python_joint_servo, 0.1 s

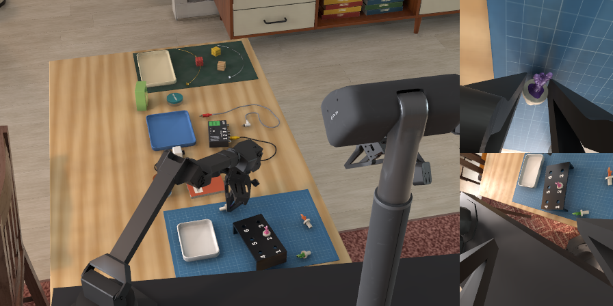R joints 56 -14 113 20 40 -167, 253 -98 1071, 18 67 -72, 59 -66 -47, 66. L joints 40 60 53 -14 79 135, 495 171 749, 0 32 -95, -100 -1 -1, 18. Camera -881 284 2050, 78 -7 -63, -10 -100 -1
right.servo_j([0.986, -0.240, 1.972, 0.346, 0.697, -2.911])
right.gripper.move(0.066)
left.servo_j([0.696, 1.047, 0.923, -0.250, 1.385, 2.354])
left.gripper.move(0.018)

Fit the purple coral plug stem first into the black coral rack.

left.servo_j([0.697, 0.986, 0.997, -0.225, 1.350, 2.342])
left.gripper.move(0.008)
